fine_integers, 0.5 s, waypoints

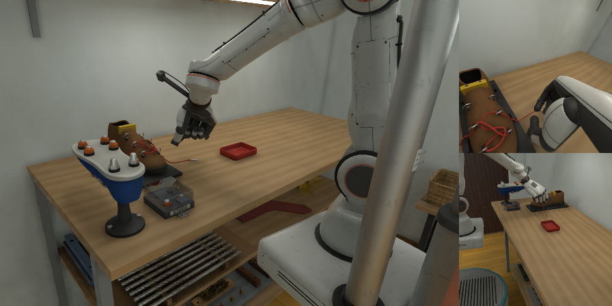R 611 169 87, 26 30 -92, 66 -75 -6, 3, tips 24 49 155, 25 84 157, 9 62 105, -14 57 94, -30 55 85. Base. Camera -253 597 445, 75 -55 -37, -58 -82 4
61129,16924,8738,-27136,-10133,-5277,291,2441,4902,15477,2534,8444,15681,913,6200,10502,-1435,5731,9381,-3036,5536,8452,0,0,0

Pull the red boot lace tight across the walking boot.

62870,13986,4293,-24734,-17816,-1710,308,2456,4945,15441,2487,8484,15675,907,6216,10510,-1442,5741,9371,-2975,5585,8374,6,-1,1
